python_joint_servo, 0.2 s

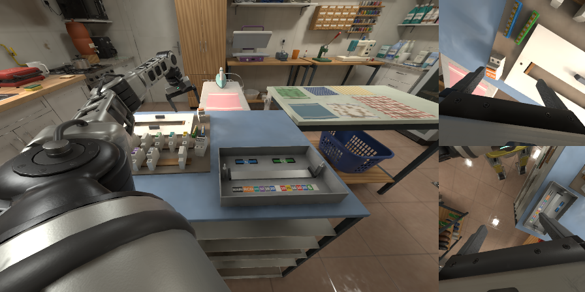R joints 159 17 -106 84 -26 104 -114, 279 -42 443, 0 0 -100, 0 100 0, 110. L joints 79 74 -63 43 84 -84 32, 438 683 128, 30 3 -95, -87 42 -26, 110. Torso joints 451. Base. Head 48 39. Camera 98 64 425, 52 58 -63, 74 -67 0
right.servo_j([2.771, 0.295, -1.850, 1.475, -0.451, 1.817, -1.984])
right.gripper.move(0.110)
left.servo_j([1.387, 1.295, -1.098, 0.746, 1.459, -1.461, 0.564])
left.gripper.move(0.110)
torso.move(0.451)
base.move(0.000, 0.000, 0.000)
head.move(0.839, 0.682)

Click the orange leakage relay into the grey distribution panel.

right.servo_j([2.770, 0.296, -1.850, 1.478, -0.451, 1.815, -1.984])
left.servo_j([1.506, 1.167, -1.267, 0.652, 1.342, -1.393, 0.606])
torso.move(0.452)
head.move(0.839, 0.680)
